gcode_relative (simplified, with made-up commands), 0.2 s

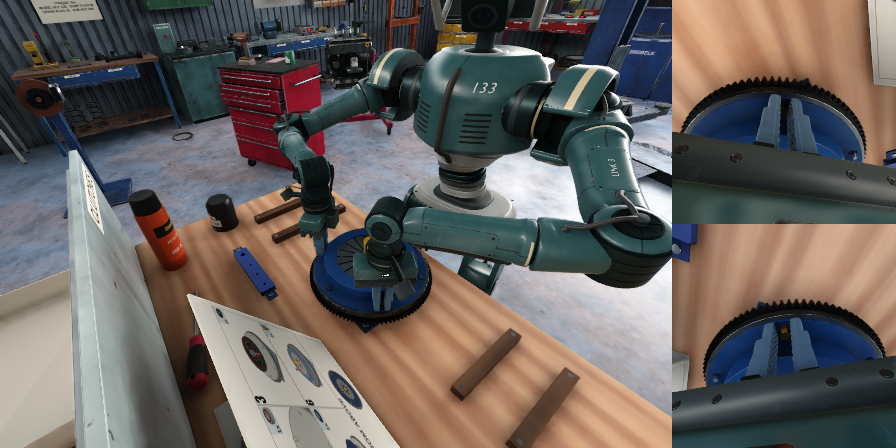R 436 -115 88, -1 0 -100, -87 -49 1, 16. L 460 100 85, 1 0 -100, 74 -68 1, 10. Base. Camera 777 347 593, -52 -61 -60, -74 68 -5

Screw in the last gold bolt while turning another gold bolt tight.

T1 G91 G1 X1.1 Y0.7 Z-0.2 A0.0 B0.0 C9.1 S15.7
T2 G91 G1 X0.3 Y-0.9 Z0.0 A0.0 B0.0 C-8.7 S0.0
